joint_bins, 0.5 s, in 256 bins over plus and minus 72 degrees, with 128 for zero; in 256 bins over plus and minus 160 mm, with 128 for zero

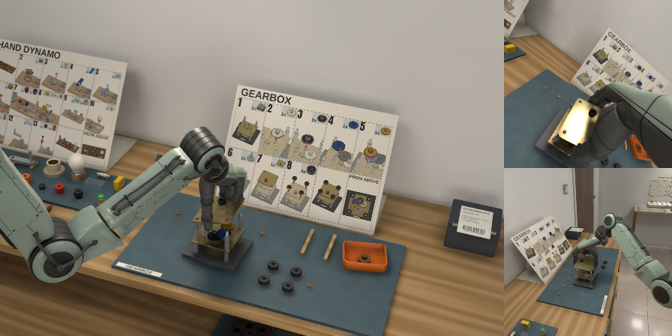R joints 47 17 104 21 -91 -32, 520 -342 986, -1 -1 -100, 99 -15 -1, 85, tips 20 6 149, 31 116 151, 8 105 150, -13 51 68. Torso joints 735. Camera -777 -712 1944, 83 19 -53, 25 -97 4

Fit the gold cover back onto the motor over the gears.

128 129 130 128 125 129 154 129 130 128 128 125 128 128 126 127 128 128 128 128
